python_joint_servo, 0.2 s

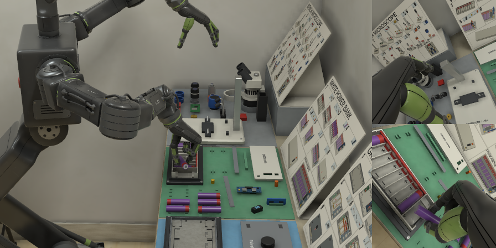R joints 98 65 -110 132 56 -69 66, 391 -236 854, -16 -10 -98, 98 13 -17, 6, tips 15 32 124, 16 60 125, 7 45 63, -10 42 56, -22 42 51. L joints 113 28 -80 101 78 -95 71, 490 67 1116, 0 0 -100, -100 0 0, 96, tips 15 12 123, 21 -106 124, 4 -106 125, -13 -107 122, -28 -104 102. Torso joints 356. Base. Camera 112 -1842 1743, 16 89 -43, 98 -17 1
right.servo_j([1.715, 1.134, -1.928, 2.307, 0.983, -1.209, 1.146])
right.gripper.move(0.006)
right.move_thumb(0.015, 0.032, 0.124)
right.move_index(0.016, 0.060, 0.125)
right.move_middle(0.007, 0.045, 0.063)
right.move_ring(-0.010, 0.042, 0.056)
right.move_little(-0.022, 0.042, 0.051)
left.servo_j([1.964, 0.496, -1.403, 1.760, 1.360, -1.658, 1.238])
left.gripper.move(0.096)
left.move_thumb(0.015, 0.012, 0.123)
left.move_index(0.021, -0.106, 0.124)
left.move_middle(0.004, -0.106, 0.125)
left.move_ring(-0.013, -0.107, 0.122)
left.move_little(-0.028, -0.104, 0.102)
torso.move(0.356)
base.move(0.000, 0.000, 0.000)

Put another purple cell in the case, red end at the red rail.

right.servo_j([1.743, 1.113, -1.942, 2.259, 1.091, -1.087, 0.817])
right.gripper.move(0.000)
right.move_thumb(0.016, 0.042, 0.121)
right.move_index(0.018, 0.049, 0.122)
right.move_little(-0.021, 0.042, 0.051)
left.servo_j([1.966, 0.495, -1.401, 1.757, 1.363, -1.660, 1.235])
torso.move(0.354)
